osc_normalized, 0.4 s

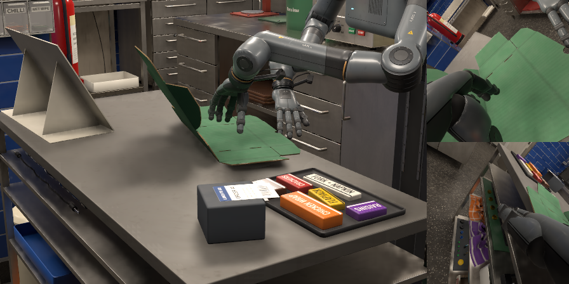R 310 -98 800, 3 6 -100, 31 95 7, 28, tips 58 103 74, 33 142 97, 6 153 102, -22 144 97. L 554 69 903, 13 0 -99, -4 100 -1, 96, tips 17 13 122, 29 -105 124, 6 -107 125, -18 -107 121. Base. Camera 1138 1726 1404, -29 -91 -30, -95 31 -1

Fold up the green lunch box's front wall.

[0.107, 0.000, -0.002, 0.000, 0.000, 0.000, 0.42, 0.000, 0.000, 0.000, 0.000, 0.000, 0.000, 0.000, 0.000, 0.000, 0.000, 0.000, 0.000, 0.025, -0.031, -0.262, 0.000, 0.000, 0.000, -1.00, 0.000, 0.000, 0.000, 0.000, 0.000, 0.000, 0.000, 0.000, 0.000, 0.000, 0.000, 0.000, 0.000, 0.000, 0.000]
